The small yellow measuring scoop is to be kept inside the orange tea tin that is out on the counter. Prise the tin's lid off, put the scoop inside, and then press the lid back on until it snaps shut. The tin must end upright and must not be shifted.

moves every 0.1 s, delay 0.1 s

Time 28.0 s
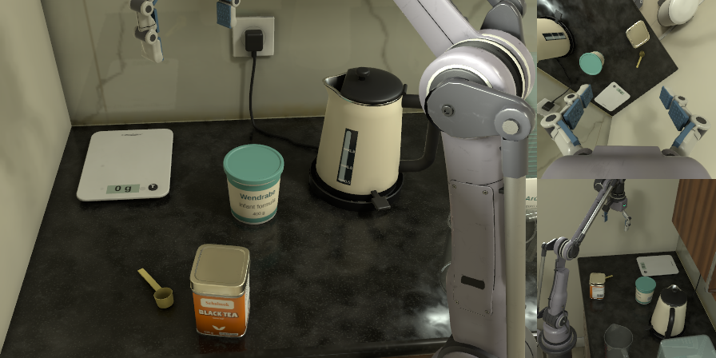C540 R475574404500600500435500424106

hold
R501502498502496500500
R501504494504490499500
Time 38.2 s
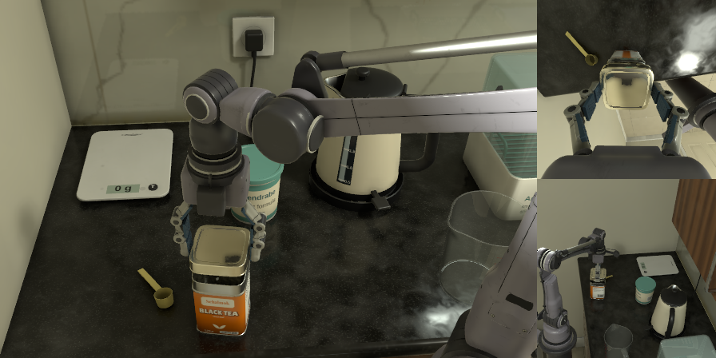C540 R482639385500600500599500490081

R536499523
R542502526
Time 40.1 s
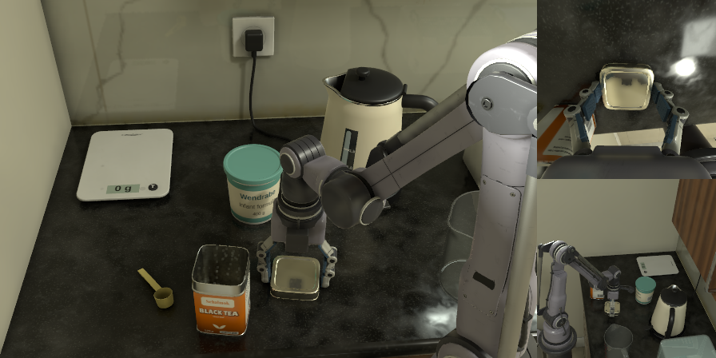C540 R509674402500600500599500490082

hold
R499498500
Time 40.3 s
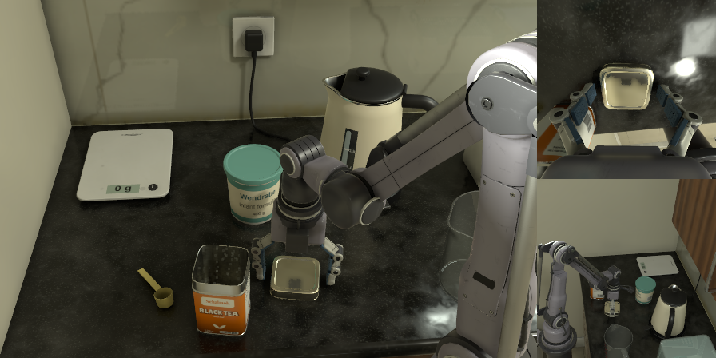C540 R509674402500600500599500490098

R499488500
R497478500500499500500
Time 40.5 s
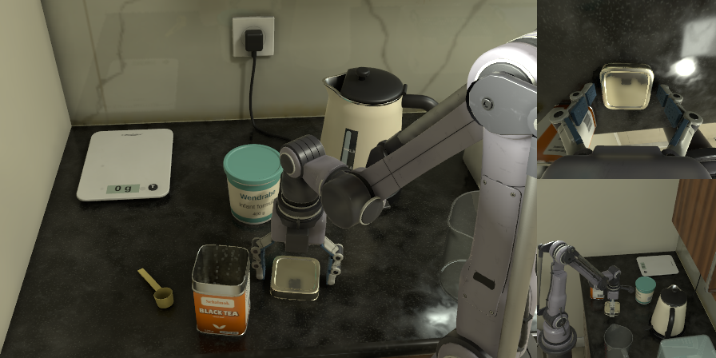C540 R508673402500600500599500490098

R485474502498495498500
R470475504496490497460
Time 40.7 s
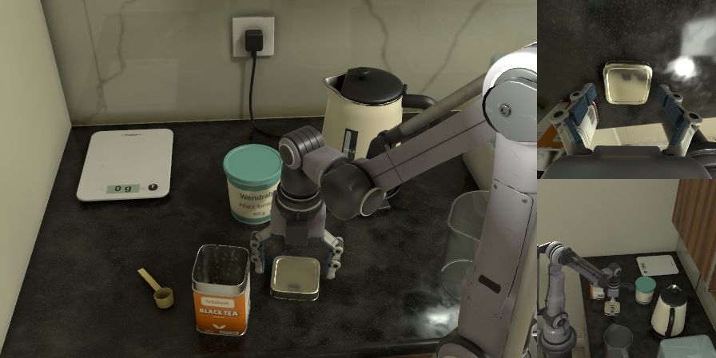C540 R507667402500600499600499491098

R458480504494486497460
R452487504493485496460
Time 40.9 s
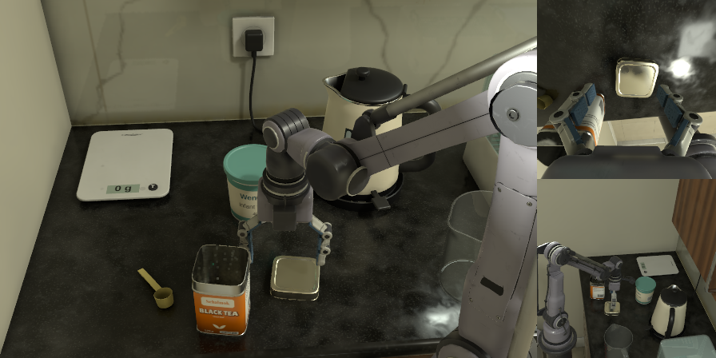C540 R502663403503600497600497497098

R451491505492484496460
R452493505491484497474
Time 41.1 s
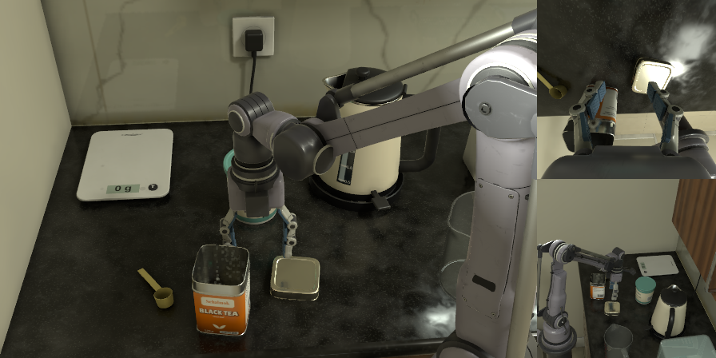C540 R489659404507599491599494512052

R451496505491484498500
R452500505492485498500
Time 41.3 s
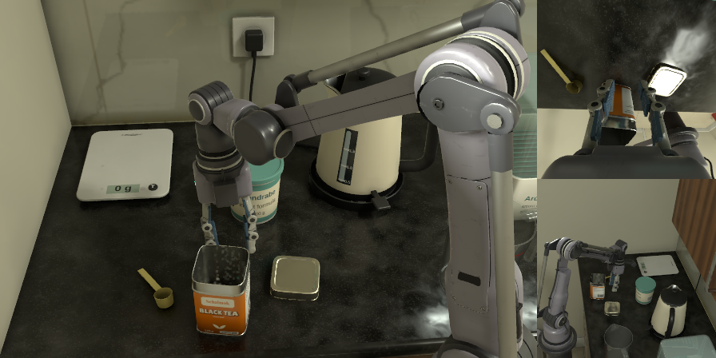C540 R479658405511598485597493525036

R452503505491485498500
R452505505491485499500
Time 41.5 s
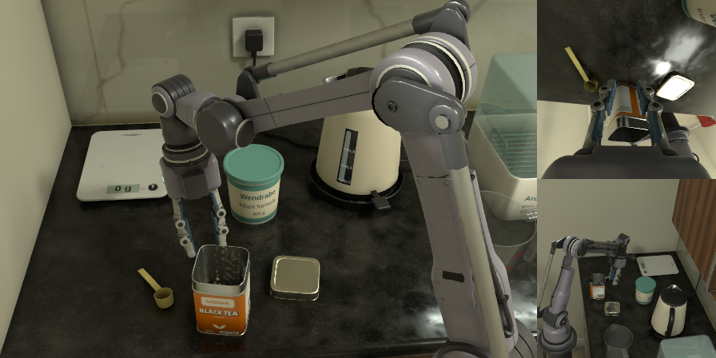C540 R468658407515597480593493536036

R454506504491485499500
R458507504491487499500
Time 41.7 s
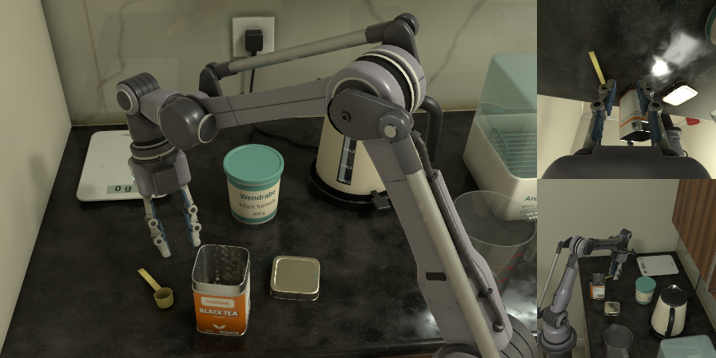C540 R460659408517596477589495544036

R468506503493490500500
R479504502496494501500
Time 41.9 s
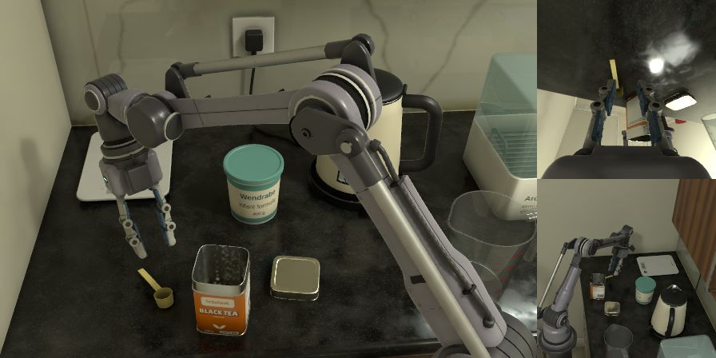C540 R449660409522593471583498555036

R489502501498497501500
hold
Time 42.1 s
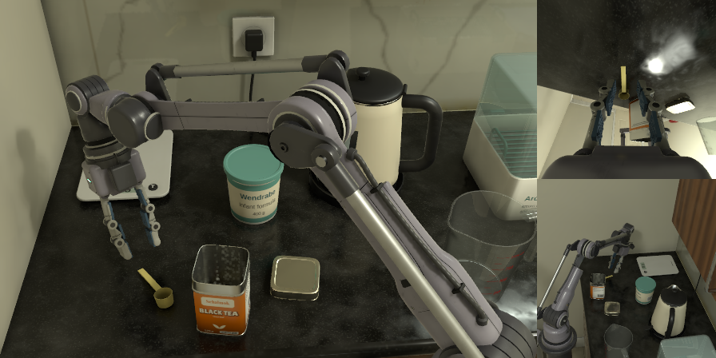C540 R446661409522593470581499558036

hold
hold
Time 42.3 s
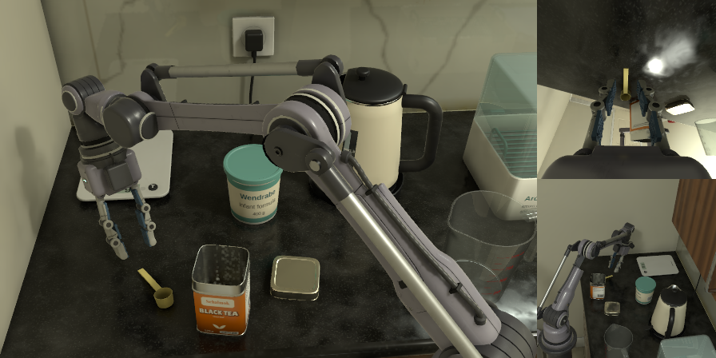C540 R445661409522593469581500559036

hold
R503508496
R505517491500499500500
